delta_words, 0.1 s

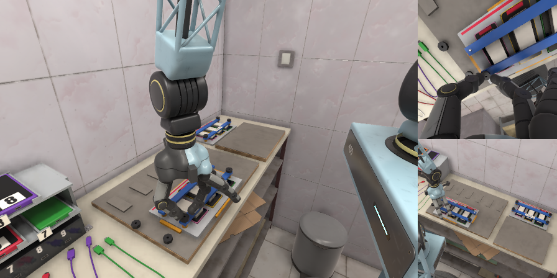R -54 369 384, 0 100 0, 90 0 44, 11, tips 0 -18 176, 30 123 158, 0 16 178, -30 122 159. Camera 447, 0 43 90, 100 -1 0

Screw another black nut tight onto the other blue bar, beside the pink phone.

R left 1 up 1 away 1 close 1t500501500i500501499m500499500r500503498
